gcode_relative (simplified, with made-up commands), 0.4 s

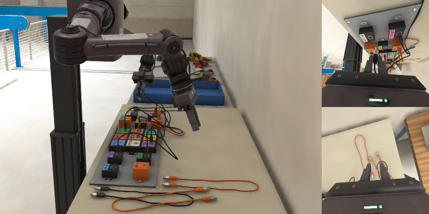R 442 -416 252, 37 -6 -93, -17 -99 0, 25. L 173 344 140, -12 -72 -68, 97 -24 8, 14. Base. Camera 385 -1541 670, -5 95 -31, 100 6 2

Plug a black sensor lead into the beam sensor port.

T1 G91 G1 X0.3 Y0.0 Z0.0
T2 G91 G1 X-18.2 Y-17.8 Z-29.2 A-6.9 B7.5 C-1.5 S0.2
